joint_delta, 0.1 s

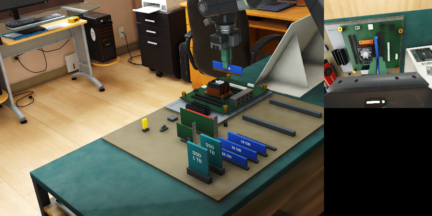R joints 7 53 51 0 76 -6, 699 -144 132, -1 0 -100, -1 -100 0, 5. Torso joints 475. Base. Camera -230 970 670, 69 -58 -43, -68 -73 -10

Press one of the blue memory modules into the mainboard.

R503527504499465498495 B500500500
